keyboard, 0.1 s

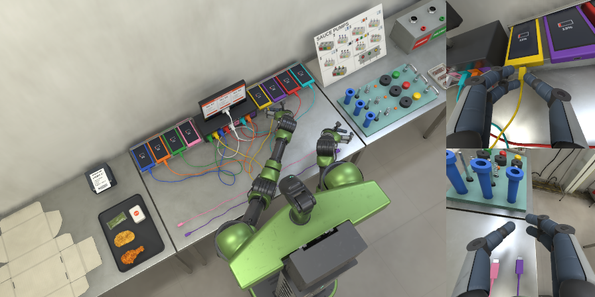R 440 1737 886, 78 52 35, 54 -28 -80, 17, tips 0 -17 146, 12 16 146, -12 16 147. L 73 1785 1069, -58 51 64, 81 38 44, 9, tips 0 13 146, 12 -18 146, -12 -7 142. Base. Camera 2608, -9 90 43, 100 10 0

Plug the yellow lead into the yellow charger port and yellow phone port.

L> a1 w2 x9
